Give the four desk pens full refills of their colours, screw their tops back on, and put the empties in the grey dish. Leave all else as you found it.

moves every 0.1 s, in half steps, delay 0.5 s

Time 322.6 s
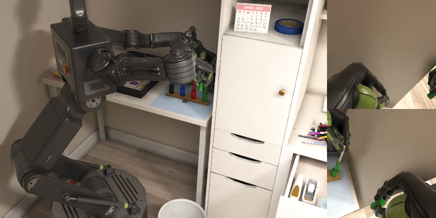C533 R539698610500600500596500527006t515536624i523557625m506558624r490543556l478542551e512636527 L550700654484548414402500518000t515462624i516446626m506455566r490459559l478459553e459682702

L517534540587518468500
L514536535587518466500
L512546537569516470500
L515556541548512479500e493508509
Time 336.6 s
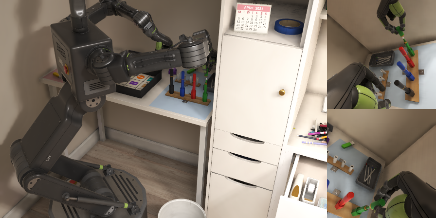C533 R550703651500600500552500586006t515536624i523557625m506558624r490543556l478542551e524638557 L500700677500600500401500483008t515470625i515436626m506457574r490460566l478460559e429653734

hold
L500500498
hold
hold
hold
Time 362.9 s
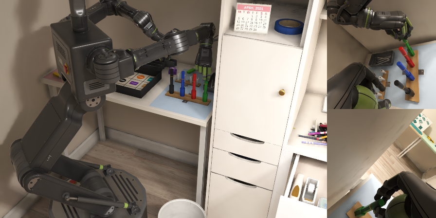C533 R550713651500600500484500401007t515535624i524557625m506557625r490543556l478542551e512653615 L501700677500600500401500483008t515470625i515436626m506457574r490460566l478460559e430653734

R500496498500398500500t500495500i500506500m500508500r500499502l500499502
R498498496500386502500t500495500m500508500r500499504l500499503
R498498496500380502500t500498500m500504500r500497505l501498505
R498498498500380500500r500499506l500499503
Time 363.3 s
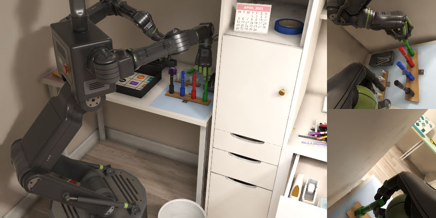C533 R550713651500600500495500400010t515534624i524559625m506558625r490543556l478542551e514650611 L501700677500600500401500484008t515470625i515436626m506457574r490460566l478460559e430653734

R496498500500380500500l500500503
R496498498500380502500r500501503l500500502
R496498498500380502500r500500502
R496498498502380502500l501500501
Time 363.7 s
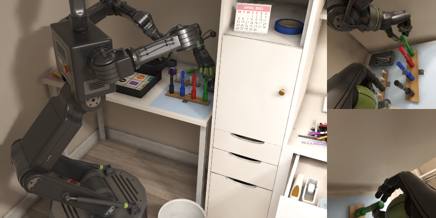C533 R550713651500600500567500426022t515528624i524565625m506566625r490542559l478541554e520639596 L501700677500600499401500484008t515470625i515436626m506457574r490460566l478460559e430653734

R498498498502394500500r500499501l501500501
R500498498502414500500
R498500498500426502500r500500501l500499501
R500498500502438500500
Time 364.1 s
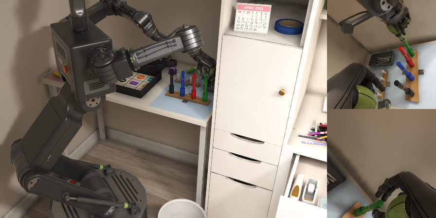C533 R550712651500600499600500506022t515528624i524565625m506566625r490541564l478540557e524636575 L501700677500600499401500484008t515470625i515436626m506457574r490460566l478460559e430653734

R502498500502464500500
R500498500
hold
hold
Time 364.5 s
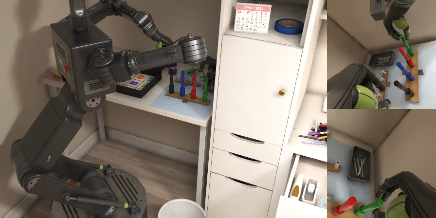C533 R550712651500600499570500572022t515528624i524565625m506566625r490540566l479540559e524638561 L501700677500600500401500484008t515470625i515436626m506457574r490460566l478460559e430653734

hold
hold
R498498500
hold
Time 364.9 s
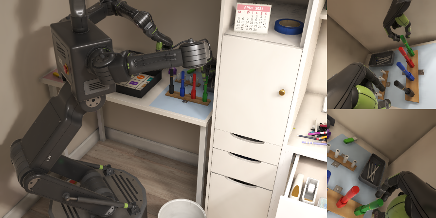C533 R550712651500600500552500586022t515528624i524565625m506566625r490540566l478539559e525640559 L501700677500600500401500483008t515470625i515436626m506457574r490460566l478460559e430653734

hold
R498498500500502500500t500501500i500499500m500498500
R496498502500504500500t500504500i500496500m500495500
R496498502500504498500
R498498500500504498500t500504500i500496500m500495500
R498498498500506500500t500503500i500496500m500496500
R498498498500514500500t500503500i500496500m500497500
R496498498500540500500t501500500i499500500m500499500
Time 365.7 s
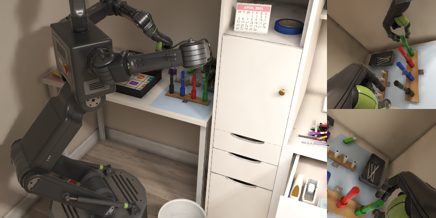C533 R550712651500600500553500585019t515530624i524564625m506563625r490540566l478539559e525640559 L501700677500600500401500484008t515470625i515436626m506457574r490460566l478460559e430653734

R498498500500566500500t501506498i499499499m500497498r500500499
R498498500500584500500t501512496i499496498m500495497r500500497l501500497
R498498502500602500500t502517494i499492497m500492496
R498496502500614498500r500500497
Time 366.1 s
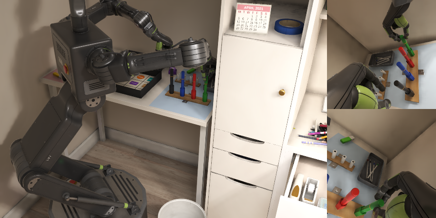C533 R550712651500600500558500581011t515533624i524559625m506559626r490540566l478539559e525639560 L501700677500600500401500484008t515470625i515436626m506457574r490460566l478460559e430653734

R500496500498620498500t502515495r500500497l501501498
R498498500498622500500l501501498
R498498500500622500500r500500497l500500498
R498498498500622500500l500500498
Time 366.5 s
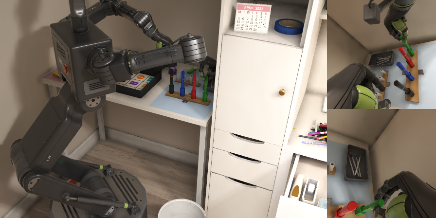C533 R550713651499600500594500535007t515536623i524558624m506557624r490540564l479539557e525637570 L501700677500600500401500483008t515470625i515436626m506457574r490460566l478460559e430653734

R498498498500622500500r500501497l500500498
R496498498500618500500
R496498496500604502500m499492497r500501498l500501498
R498500496500590502500
